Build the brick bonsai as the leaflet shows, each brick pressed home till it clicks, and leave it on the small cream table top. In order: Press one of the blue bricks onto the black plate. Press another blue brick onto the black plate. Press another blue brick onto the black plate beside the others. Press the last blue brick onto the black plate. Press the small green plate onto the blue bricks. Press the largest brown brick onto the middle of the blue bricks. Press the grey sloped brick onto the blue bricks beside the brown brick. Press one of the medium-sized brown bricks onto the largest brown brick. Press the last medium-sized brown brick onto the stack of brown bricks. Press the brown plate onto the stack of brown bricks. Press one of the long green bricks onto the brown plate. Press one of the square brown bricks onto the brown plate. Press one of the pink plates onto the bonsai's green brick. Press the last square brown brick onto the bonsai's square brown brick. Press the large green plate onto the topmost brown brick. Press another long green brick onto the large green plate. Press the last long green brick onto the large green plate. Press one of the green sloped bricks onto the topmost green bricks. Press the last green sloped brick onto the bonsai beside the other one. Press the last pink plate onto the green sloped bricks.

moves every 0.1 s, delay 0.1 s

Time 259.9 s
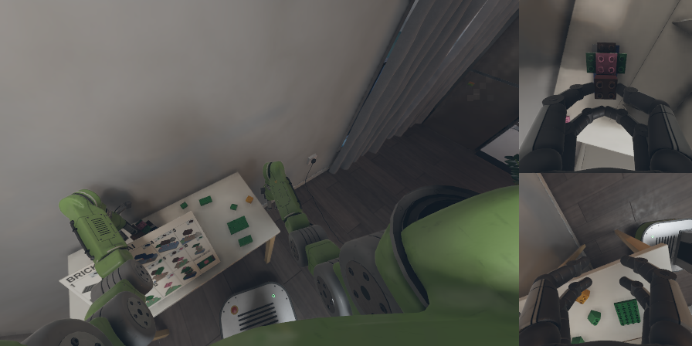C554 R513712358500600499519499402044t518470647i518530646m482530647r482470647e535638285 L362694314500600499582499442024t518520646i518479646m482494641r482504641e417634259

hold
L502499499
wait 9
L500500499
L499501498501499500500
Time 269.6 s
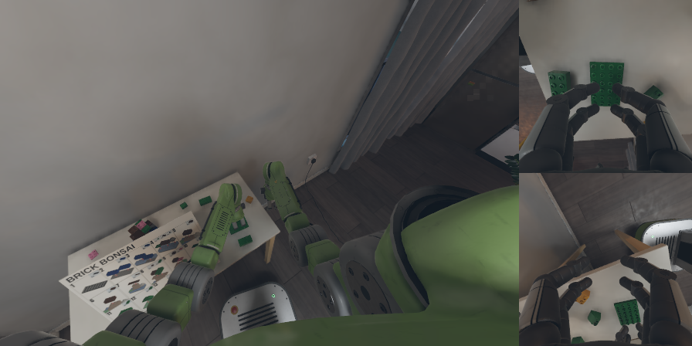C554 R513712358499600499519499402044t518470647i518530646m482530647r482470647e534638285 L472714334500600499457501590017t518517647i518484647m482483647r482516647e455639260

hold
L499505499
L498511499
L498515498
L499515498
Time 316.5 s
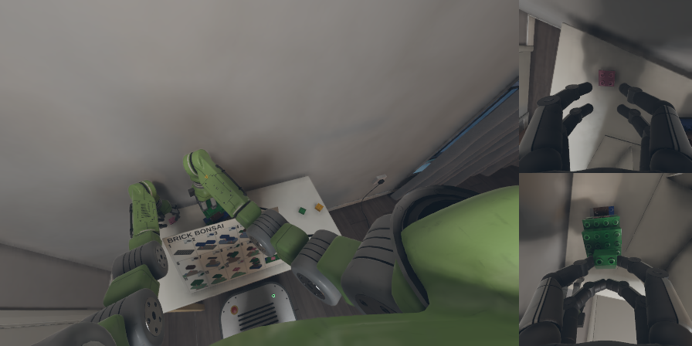C554 R442680338488599492561501421025t518480646i518521646m482506641r482496641e506627291 L391714336500600500580500560038t518527647i518473647m482473647r482527647e426630270

R498503495500497501500
R499503497
hold
hold
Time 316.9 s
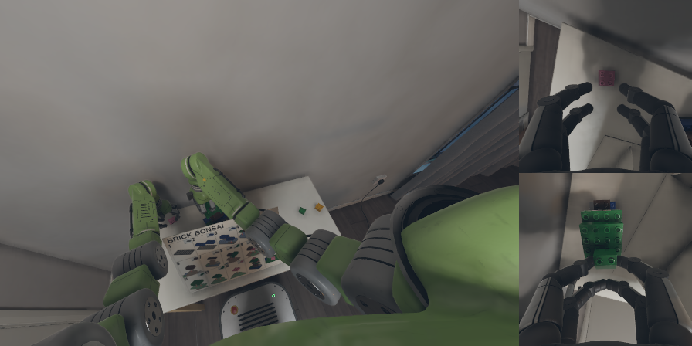C554 R441682337488599492563501422025t518480646i518521646m482506641r482496641e505627290 L391714336500600500580500560038t518527647i518473647m482473647r482527647e426630270

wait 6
R501499500
R500500502500500499500
R500500503
R500500502
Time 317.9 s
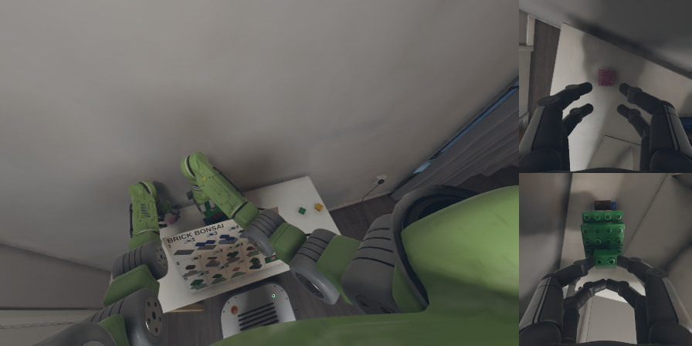C554 R440682338489599492563500422025t518480646i518521646m482506641r482496641e504626291 L391714336500600500580500560038t518527647i518473647m482473647r482527647e426630270

R501501500
R502502499
R502504499
R501505499
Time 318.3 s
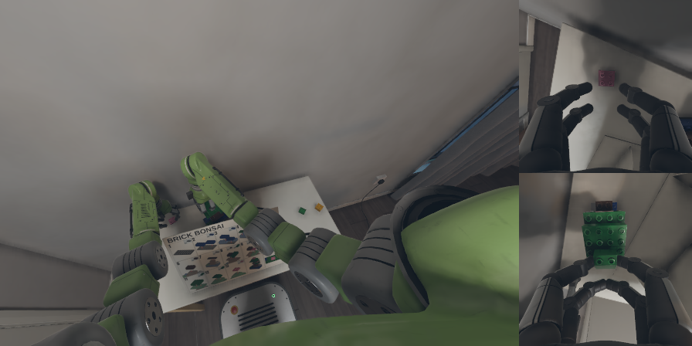C554 R440683338489599492563500422025t518480646i518521646m482506641r482496641e505627291 L391714336500600500580500560038t518527647i518473647m482473647r482527647e426630270

R501505499
R502505499
R503506498
R504508497
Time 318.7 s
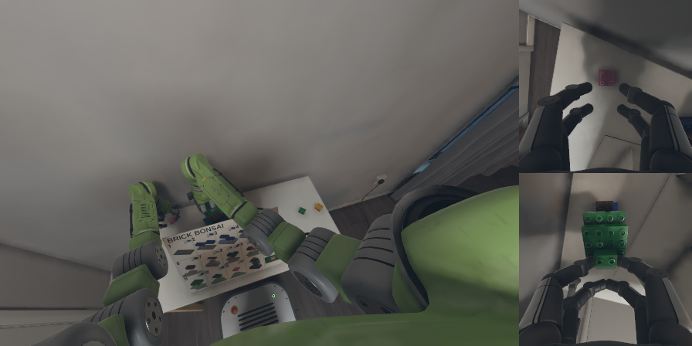C554 R440684338489599492563501422025t518480646i518521646m482506641r482496641e504627291 L391714337500600500580500560038t518527647i518473647m482473647r482527647e426630271

R504510497
R504511497
R505513496
R506515495
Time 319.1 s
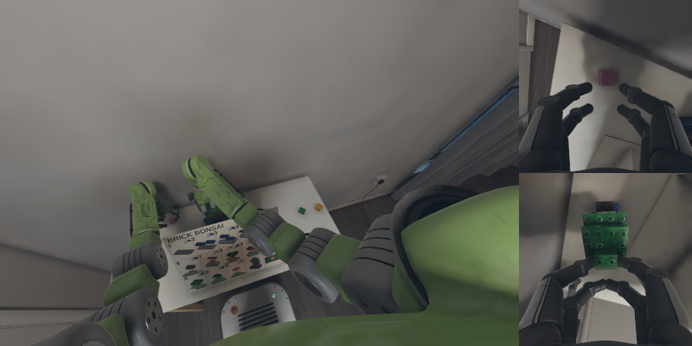C554 R440685339488599493563502422024t518480646i518521646m482506641r482496641e505627291 L391714337500600500580500560038t518527647i518473647m482473647r482527647e426630271

R506517495
R507519495498500499500
R501500501500500500500
hold
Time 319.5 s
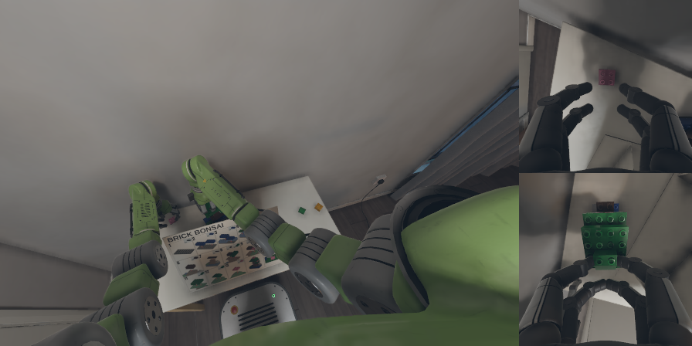C554 R440685339489599495563503422025t518480646i518521646m482506641r482496641e505627291 L391714337500600500580500560038t518527647i518473647m482473647r482527647e426630272

hold
hold
hold
hold
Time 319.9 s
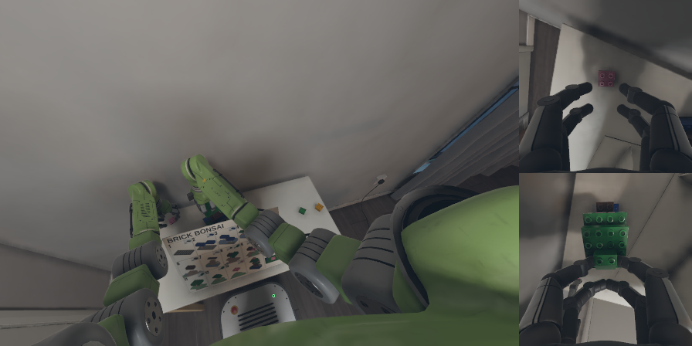C554 R440685338488599494563503422025t518480646i518521646m482506641r482496641e505627290 L391714336500600500580500560038t518527647i518473647m482473647r482527647e426630270

hold
hold
hold
hold
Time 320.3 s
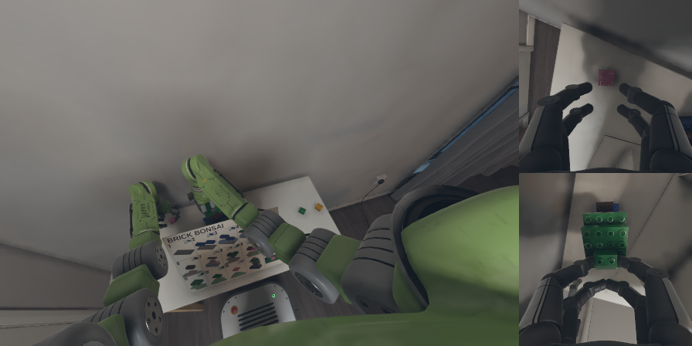C554 R440685339488599494563503422025t518480646i518521646m482506641r482496641e505627290 L391714336500600500580500560038t518527647i518473647m482473647r482527647e426630270

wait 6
R501500499t500516494i500476491m500487493r500513493
Rt500501500i500499500m500499500r500501500
Rt500499500i500501500m500501500r500499500
Rt500499500i500502500m500501500r500499500
R502500499t500499499i500502500m500501499r500499499
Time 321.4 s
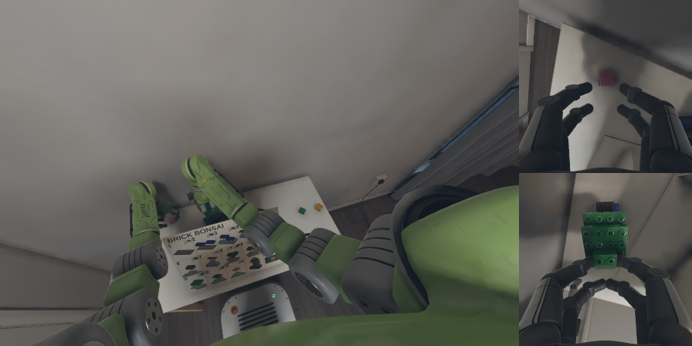C554 R440684339488599494563503422029t518477647i518522646m482508642r482493642e505627291 L391714336500600500580500560038t518527647i518473647m482473647r482527647e426630270

R502499499t500498500i500503501m500502500r500498500
R501495499501500499500t500492500i500509501m500514503r500485503
R501491499502500497500t500492500i500510500m500517504r500482504
R499487498504500493500t500495500i500506500m500516504r500483504
R498486497505500490500t500501500i500501500m500510503r500489503
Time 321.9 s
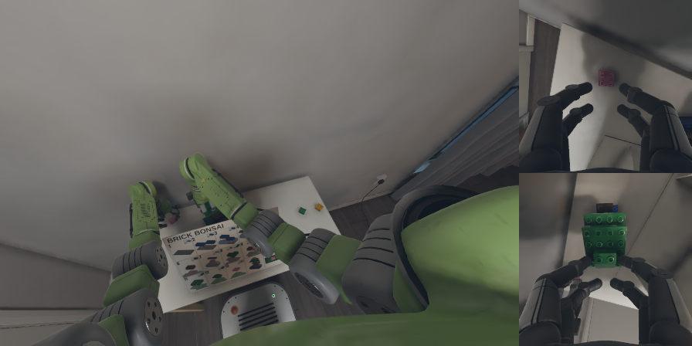C554 R440682338492600496563502422045t518470647i518530647m482520645r482480645e503626290 L391714336500600500580500560038t518527647i518473647m482473647r482527647e426630270

R497490496504500493500t500502500i500498500m500506501
R497496496r500496501
R499499497m500502500
hold
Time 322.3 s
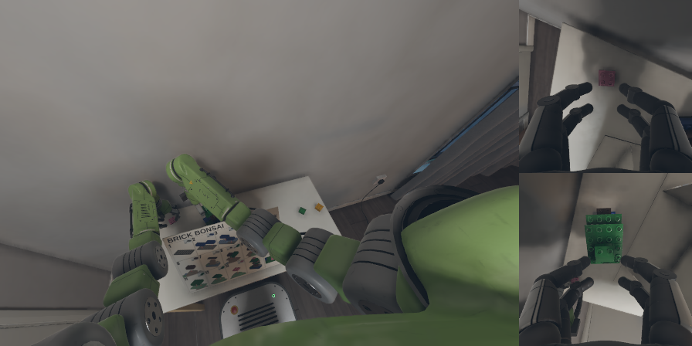C554 R439679337500600500563500422042t518471647i518530647m482528646r482472647e500624290 L391714336500600500580500560038t518527647i518473647m482473647r482527647e427630270

hold
hold
Rt500503500i500497500m500498500r500503500
R501500499t500508500i500492500m500492500r500509500
